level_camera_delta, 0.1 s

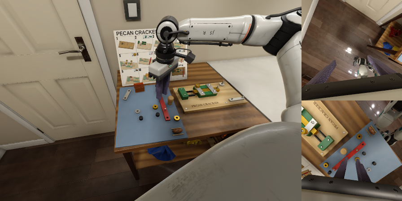R 51 352 381, 1 100 0, -64 1 -77, 33. L -440 249 -12, 0 100 0, 66 0 75, 128. Base. Head -29 46. Camera 439, 0 72 70, 100 0 0

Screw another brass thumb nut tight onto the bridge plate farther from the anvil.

R482508490499473501500 L500500500 B500500500
